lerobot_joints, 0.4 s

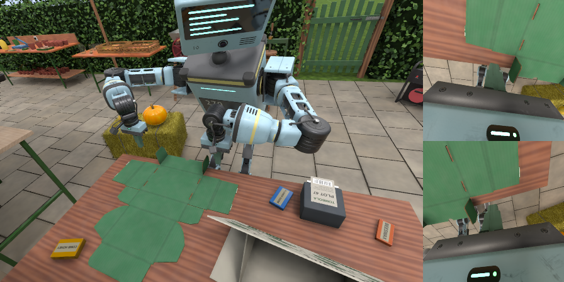R joints 131 62 -101 118 -85 87 -127, 448 -292 108, 0 1 -100, 5 -100 -1, 0. L joints 112 31 -79 116 88 -99 87, 428 96 106, -1 -2 -100, 5 -100 2, 0. Torso joints 369. Base. Camera 941 347 657, -70 -37 -62, -41 91 -9
{"right_j1.pos": 130.9, "right_j2.pos": 61.7, "right_j3.pos": -100.5, "right_j4.pos": 118.3, "right_j5.pos": -85.2, "right_j6.pos": 86.6, "right_j7.pos": -127.1, "right_grip.pos": 0, "left_j1.pos": 111.8, "left_j2.pos": 30.9, "left_j3.pos": -78.5, "left_j4.pos": 115.9, "left_j5.pos": 87.8, "left_j6.pos": -98.7, "left_j7.pos": 86.9, "left_grip.pos": 0, "t1.pos": 369.3, "forward.pos": 0.0, "left.pos": 0.0, "turn_left.pos": 0.0}

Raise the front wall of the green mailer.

{"right_j1.pos": 128.1, "right_j2.pos": 63.7, "right_j3.pos": -100.3, "right_j4.pos": 103.7, "right_j5.pos": -86.9, "right_j6.pos": 86.4, "right_j7.pos": -143.6, "right_grip.pos": 0, "left_j1.pos": 110.0, "left_j2.pos": 41.4, "left_j3.pos": -77.7, "left_j4.pos": 111.7, "left_j5.pos": 85.9, "left_j6.pos": -97.4, "left_j7.pos": 72.0, "left_grip.pos": 0, "t1.pos": 369.2, "forward.pos": 0.1, "left.pos": 0.0, "turn_left.pos": 0.0}
